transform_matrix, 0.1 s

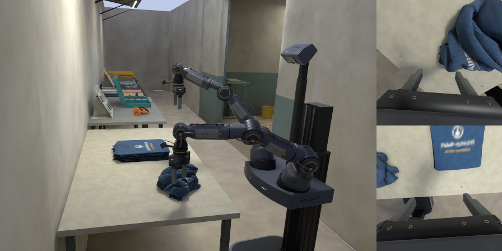R 513 -450 351, 0 0 -100, -7 -100 0, 110. L 660 85 119, 0 0 -100, -77 -64 0, 75. Base. Camera 1054 1293 706, -32 -91 -26, -95 32 4
right matrix: 0.998 -0.067 -0.003 0.513 -0.067 -0.998 -0.002 -0.450 -0.002 0.003 -1.000 0.351; gripper: 0.110
left matrix: 0.642 -0.766 -0.002 0.660 -0.766 -0.642 0.003 0.085 -0.003 0.000 -1.000 0.119; gripper: 0.075
base: 0.000 0.000 0.000

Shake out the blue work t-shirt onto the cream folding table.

right matrix: 0.998 -0.067 -0.003 0.513 -0.067 -0.998 -0.002 -0.450 -0.003 0.002 -1.000 0.351
left matrix: 0.707 -0.707 0.001 0.667 -0.707 -0.707 -0.005 0.070 0.004 0.003 -1.000 0.095
